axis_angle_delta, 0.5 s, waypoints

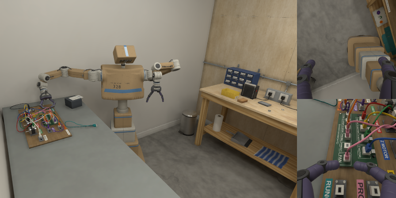R 221 -650 57, 65 31 -69, 43 -90 0, 25, tips 0 -21 130, 0 21 130. L 313 262 145, 0 0 -100, 0 -100 0, 126, tips 0 75 146, 0 -74 147. Base. Camera 1847 -171 814, -90 22 -38, 21 98 6

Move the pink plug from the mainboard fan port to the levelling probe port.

right position: 1.8 0.7 -1.9; rotation: -0.70 0.58 -0.42 0.3; thumb: 0.0 -0.1 0.0; index: 0.0 0.0 0.0
left position: 0.0 0.0 0.0; rotation: -0.23 -0.97 0.03 0.1
